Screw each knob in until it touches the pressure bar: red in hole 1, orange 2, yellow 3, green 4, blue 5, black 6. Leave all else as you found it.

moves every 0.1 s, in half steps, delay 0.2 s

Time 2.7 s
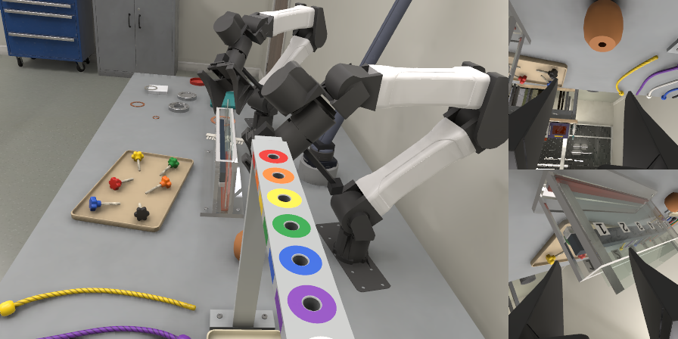C528 R494590498471560426575466443075 L510597399437577496502496400075

hold
R499498502503500497500
R499492504505498494493
R496480507512498486500
R495464509515496479495
R494452510518494473500
R495452512517494467495
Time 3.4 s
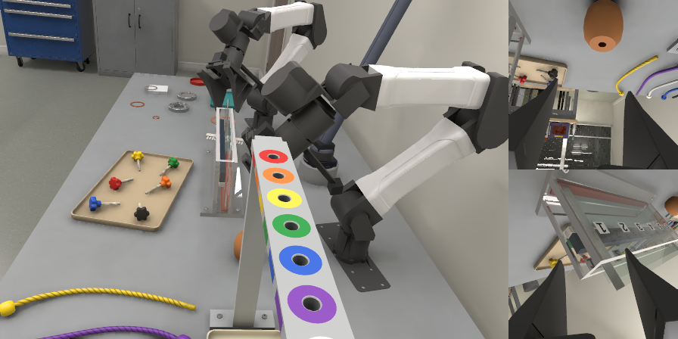C528 R493588498475565429573464442063 L510597399437577496502496400075

R494450510516496463500
R491448511514498462497
R480448502512498468500
R468456491509498474500
R448472474509496487500
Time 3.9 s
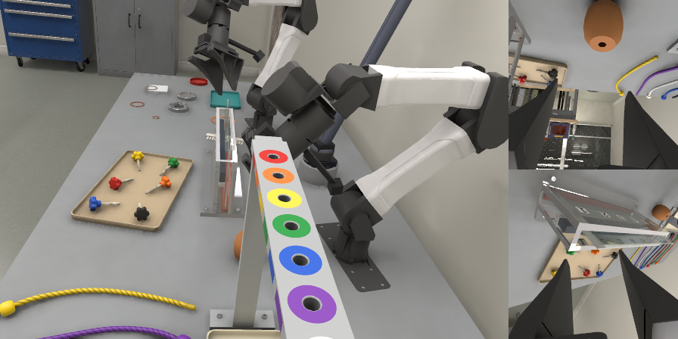C528 R492578500495576436565454440055 L510597399437577496502496400075

R430490459510492501496
R419504444509490511500
R415516436510490516500
R415522427510488519500
R413524423509488521497
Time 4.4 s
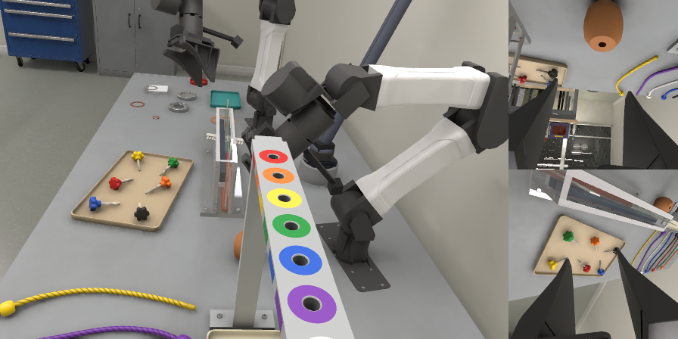C528 R477574492503582442565454439051 L510597399437577496502496400075

R416528420509488521500
R420534421509490521500
R427542419510490519500
R431548415510490519497
R436556414509490521500
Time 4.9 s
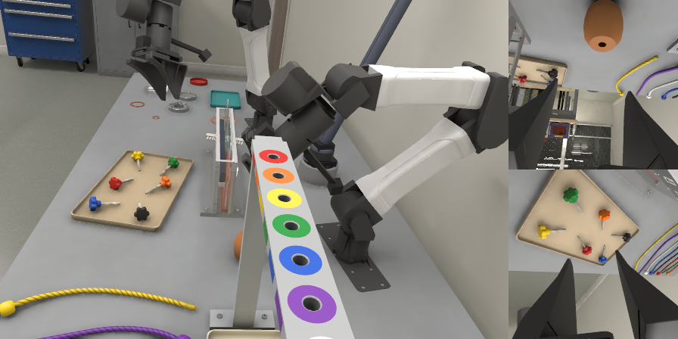C528 R458581475495585448576469443048 L510597399437577496502496400075

R442560414507490519500
R448564416507490519500
R449570415507490519500
R455576417509490518500
R461578419509490518497
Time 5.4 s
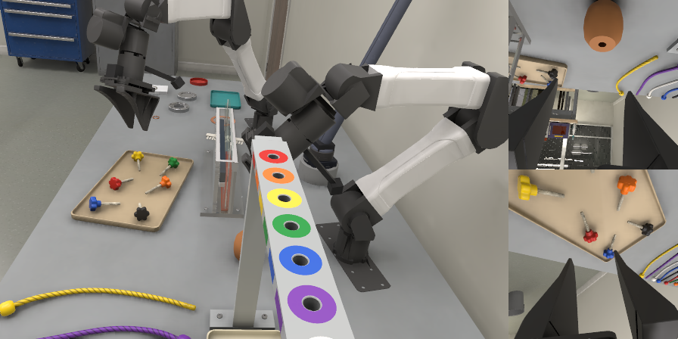C528 R444593456485586452583484447045 L510597399437577496502496400075

R472570431508492515500
R482556450507494511500
R489536470505494507500
R493520484502496504500
hold
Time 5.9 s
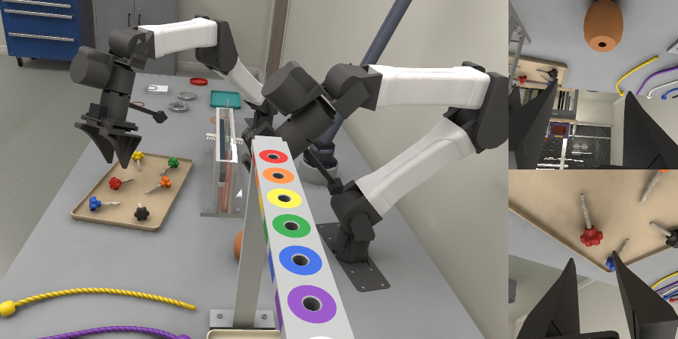C528 R437607441478587455587496451042 L510597399437577496502496400075

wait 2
R498510490
R496520489500500503500
R496534486500502500500
R499548489501504498500
R502558494504504495500
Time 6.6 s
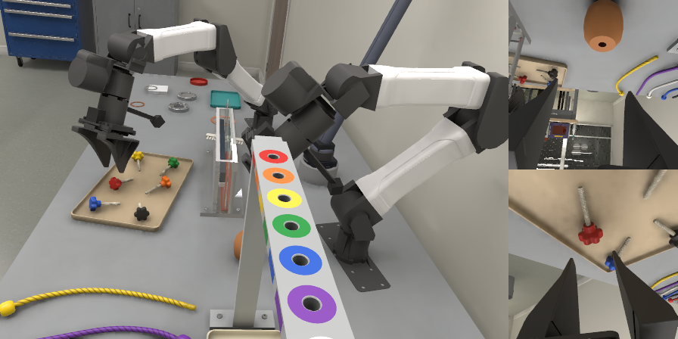C528 R436609439478586454588497452042 L510597399437577496502496400075

R504558498
R506554500505502497500
R506548502505502497500
R506540502505502497500
R506534502
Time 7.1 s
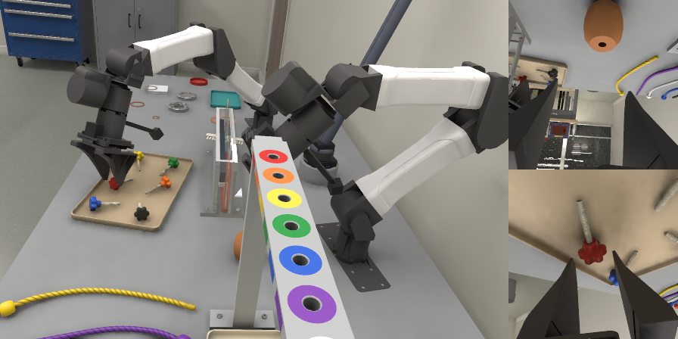C528 R436617438478587455587496450042 L510597399437577496502496400075

hold
hold
hold
R503516500503502500460
R503516500503502500460
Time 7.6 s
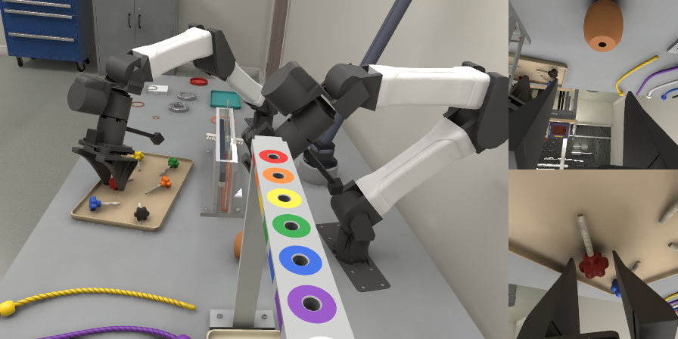C528 R437620438479587456586496450042 L510597399437577496502496400075

R503516500504500498460
hold
hold
hold
hold
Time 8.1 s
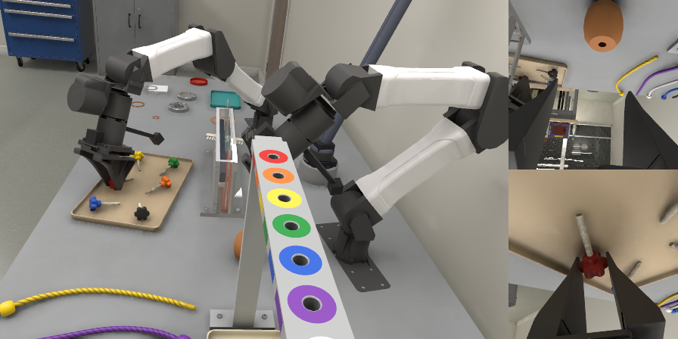C528 R437620438478587456586496450029 L510597399437577496502496400075

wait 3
R503504500503500500500
R503490503
R505468504500502500500
R505448504498504499500
R505442507495512496500
R505442510495520493500
R504452514493528489500
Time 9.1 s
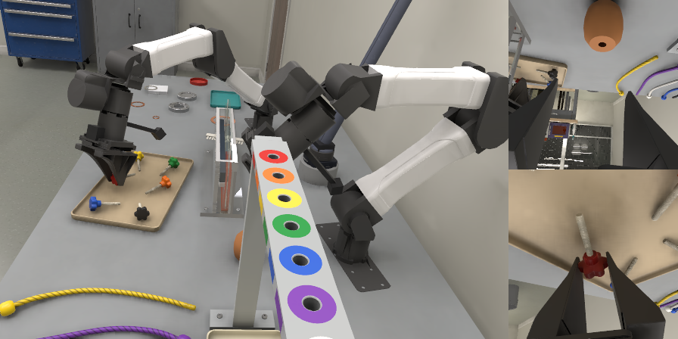C528 R437616440480588458585495448029 L510597399437577496502496400075

R500456518492536488500
R497458521492540488500
R502464525495540488500
R505472528496540486500
R505478528497538485500
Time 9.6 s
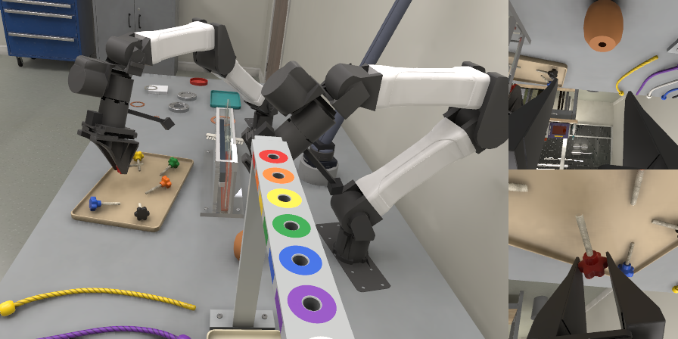C528 R439610443479589460569485429029 L510597399437577496502496400075

R504480527497540485500
R504480527497540485500
R504478527497540485500
R501478524498540487500
R502482520501540493500
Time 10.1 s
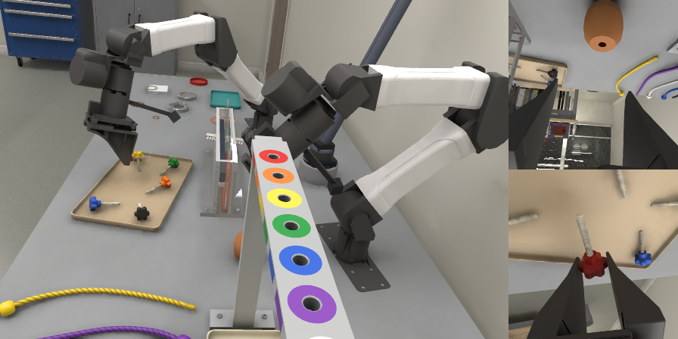C528 R440608448480591465542476413029 L510597399437577496502496400075

R505488515504540495500
R504494514507540498500
R506498508510540501500
R512498502510538503500
R514498499510538506500
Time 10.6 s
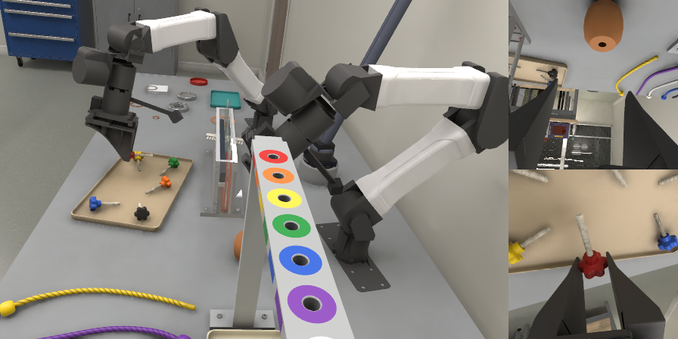C528 R441608451476594474511476403029 L510597399437577496502496400075

R510500498509538508500
R508502499509538508500
R504504501508538509500
R503506500508536512500
R500508500508536515500
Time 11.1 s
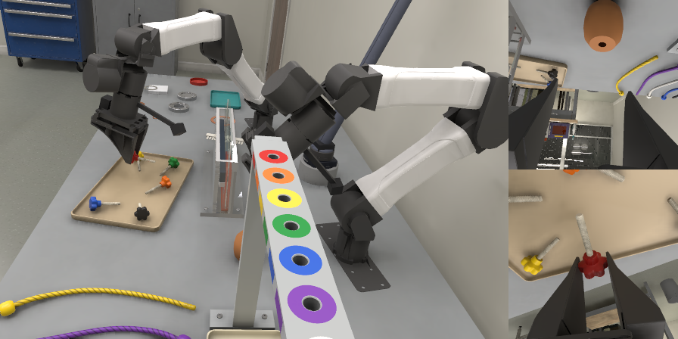C528 R443609451467594491482484403029 L510597399437577496502496400075

R500512500505534515500
R500522500507532514500
R503534503507524511500
R503544505505516507500
R506552505506508502500
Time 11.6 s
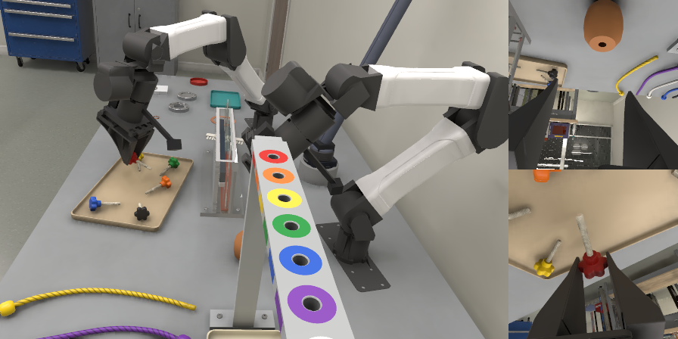C528 R443610451456590505458484411029 L510597399437577496502496400075

R505546504
R503534500
R500528500
R500522500
R500514500
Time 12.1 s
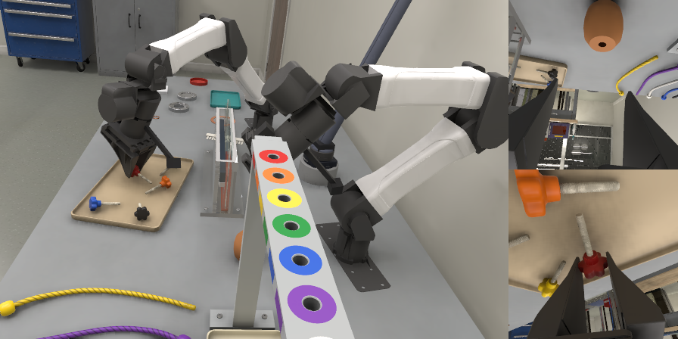C528 R444618451456589509454485413029 L510597399437577496502496400075

R500510500503500503513
hold
hold
hold
hold
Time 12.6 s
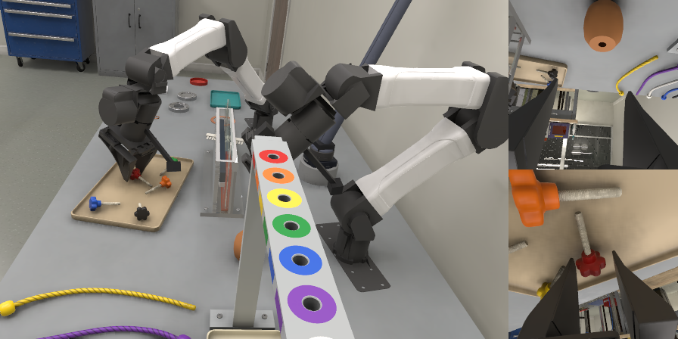C528 R444620451455589509454485413042 L510597399437577496502496400075

hold
hold
R500498500
R500486500
R498466499
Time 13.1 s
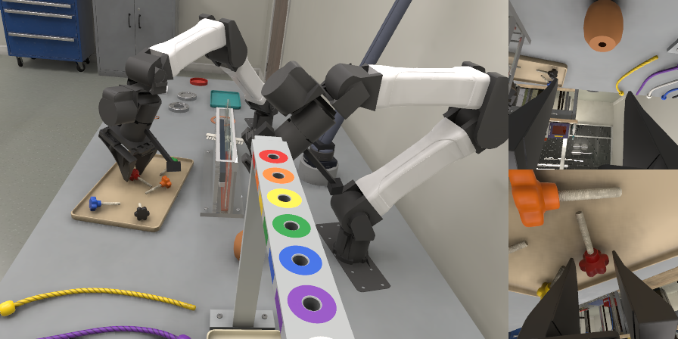C528 R444620451455589509454485413042 L510597399437577496502496400075

R498452496499500502500
R500452497497500497500
R503464500495500490500
R507482501491498479500
R504502501486496470500
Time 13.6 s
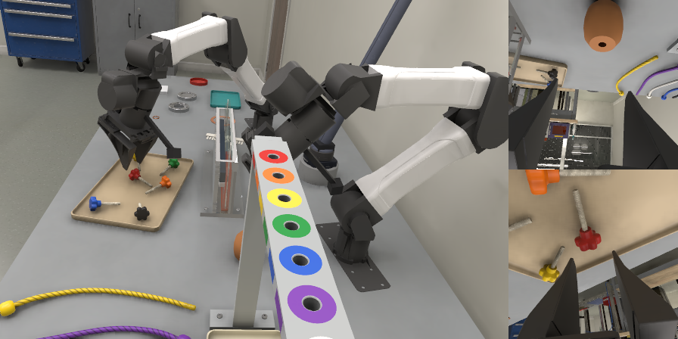C528 R443611452456589508454485413042 L510597399437577496502496400075

R502516504484496466500
R502520504484496463500
R504516501484496463500
R504512501480496465500
R504506501479496466500
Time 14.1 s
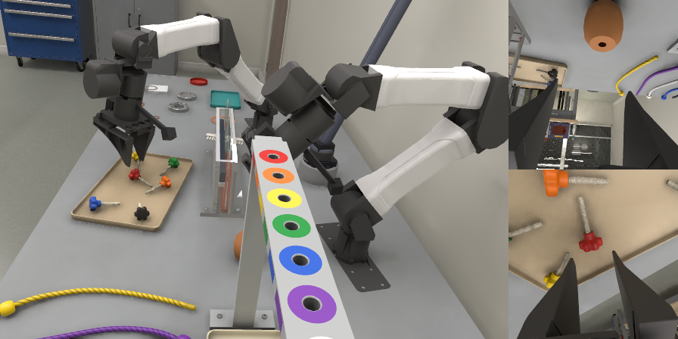C528 R444611451477597494452484414042 L510597399437577496502496400075

R502504501479496469500
R502506501485498474500
R503506503490498481500
hold
R500504503
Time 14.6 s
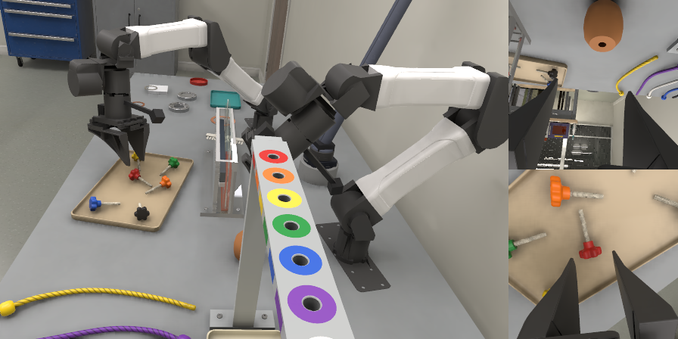C528 R445611451499598478451480415042 L510597399437577496502496400075

hold
hold
R499514502500498497500
R496524502
R496540505501496496500
R496552507503494497500
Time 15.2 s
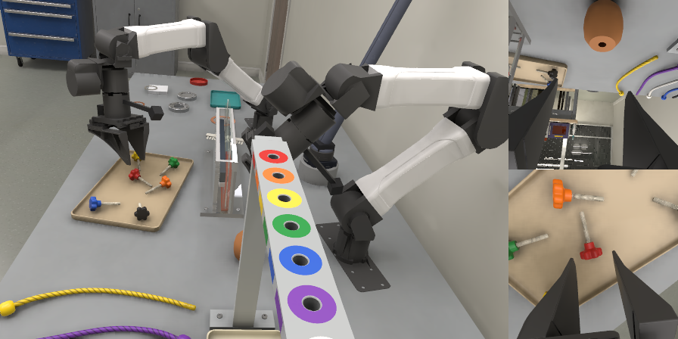C528 R445610451501597476451480415042 L510597399437577496502496400075

R498554509503494497500
R499550507
R500544506502498494500
R502542504502498494500
R502534504
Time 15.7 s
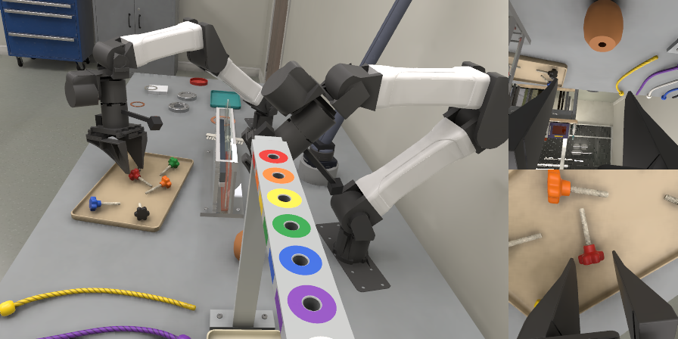C528 R444617452501597477454480414042 L510597399437577496502496400075

R500528503
hold
hold
hold
R502514504501498496460
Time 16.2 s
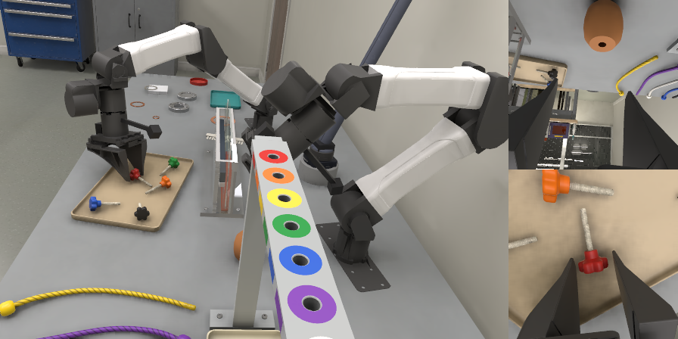C528 R444622452503597478454481413042 L510597399437577496502496400075

R502516504501498496460
R500514503501500496470
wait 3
R500504503501500498500
R499492504
R499470507498500499500
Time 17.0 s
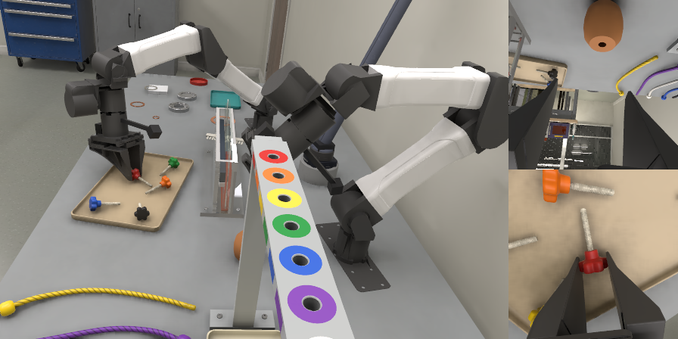C528 R444622452503597477454481413029 L510597399437577496502496400075

R499448510496498499500
R503440521490492497500
R506436534481486494500
R508436549474480494500
R515444560471478491500
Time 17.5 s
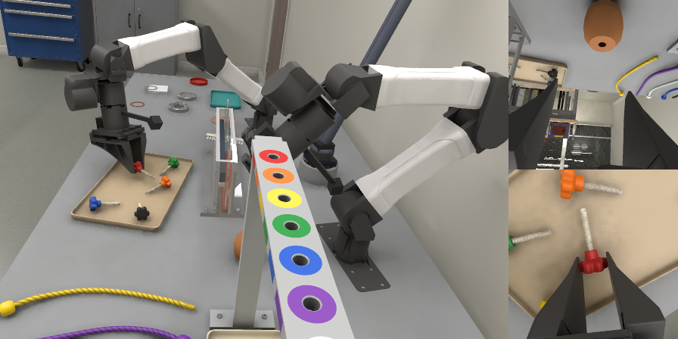C528 R445618454506597478455483412029 L510597399437577496502496400075

R516454564468478491500
R521462562467478493500
R522466561464480496500
R523464559462480499500
R523464556460482500500
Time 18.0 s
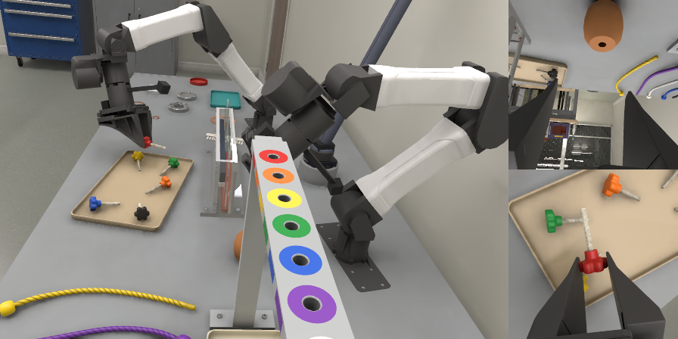C528 R448608468519590460467468411029 L510597399437577496502496400075

R524462552461484503500
R528468547461484506500
R530474542462484507500
R531486532464482509500
R532494524464480509500
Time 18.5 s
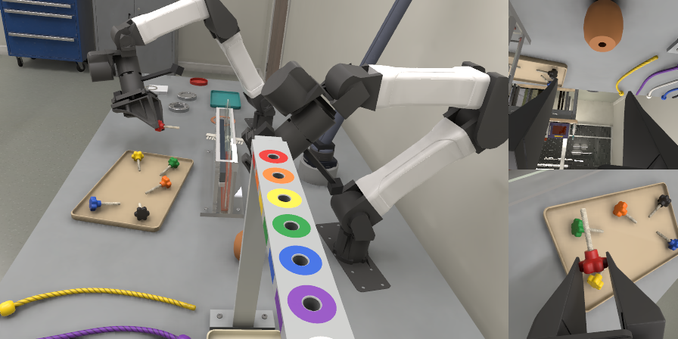C528 R454602482527574439481442421029 L510597399437577496502496400075

R533498523464480509500
R533496523464482509500
R530494520461484512500
R528492516461486514500
R528492513464490514500
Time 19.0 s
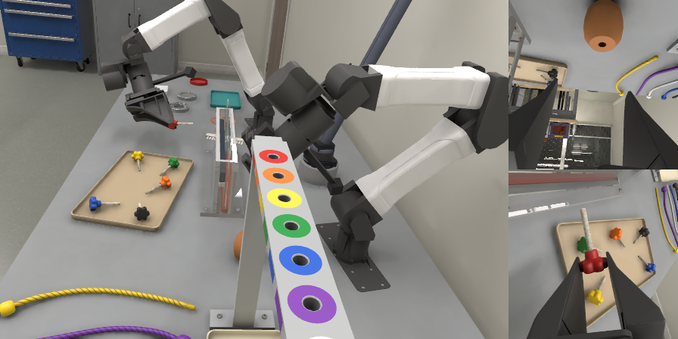C528 R461603488535559427493424435029 L510597399437577496502496400075

R531492510468492512500
R532492506475496508500
R534492500482498506500
R527492496
R518492497
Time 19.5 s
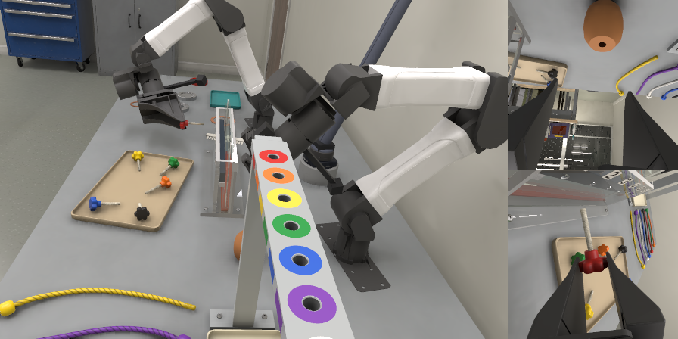C528 R468603491537544418504411455029 L510597399437577496502496400075

R511492496
hold
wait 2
R507492495496498502500
R508494497496496502500
R513494498495492503500
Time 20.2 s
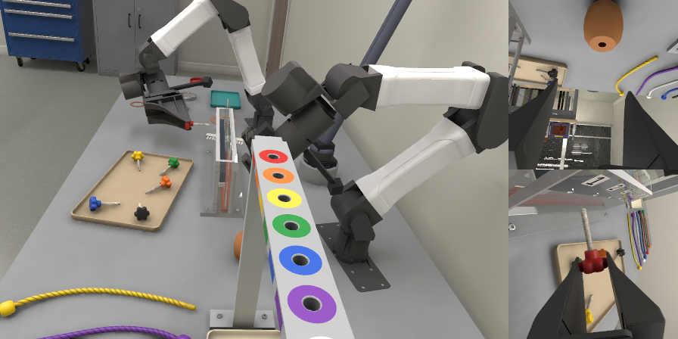C528 R472603491537542417506410457029 L510597399437577496502496400075

R516496500495488503500
R514496499495488503500
R508498499496490502500
hold
hold
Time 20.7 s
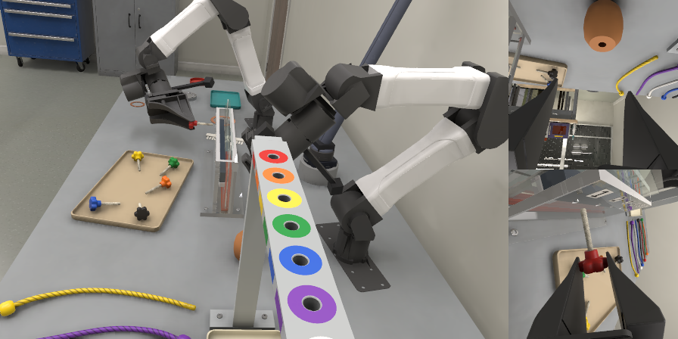C528 R475603491541541418511409460029 L510597399437577496502496400075

hold
R504506498
R507512498
R508514499
R508512499
R510504501
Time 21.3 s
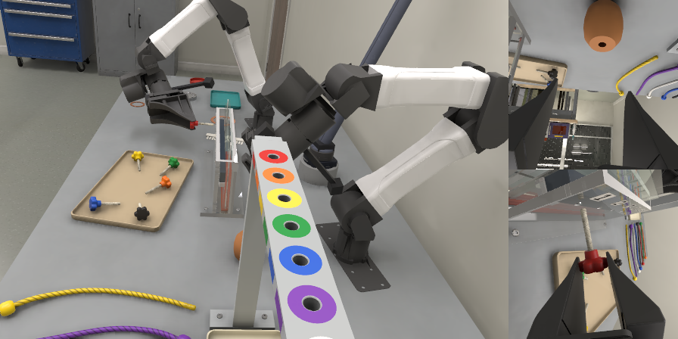C528 R475603491542541419513409461029 L510597399437577496502496400075

R511500499
R514498499501498496500
R513496500
R510498501
hold
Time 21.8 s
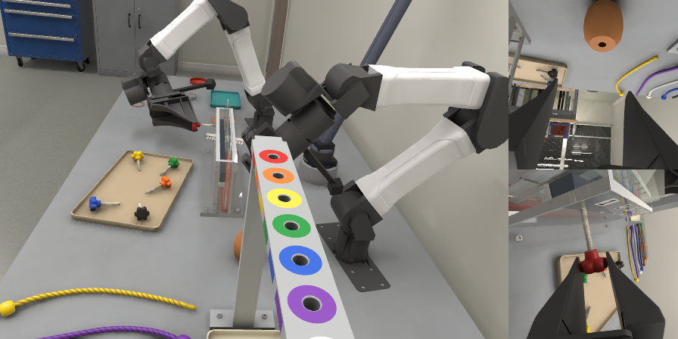C528 R477604491543540419511409461029 L510597399437577496502496400075

hold
R508494499511500499500
R510492501524500499500
R512490502533500499500
R513488503535498499500
R515488505537498497500
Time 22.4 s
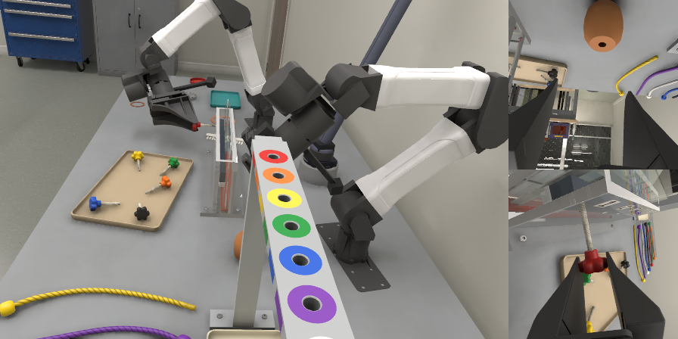C528 R477604491542545421512411455029 L510597399437577496502496400075

R516488506537498497500
R519486506535498499500
R516488506533498499500
R499490502520498507500
R481494497507498516500
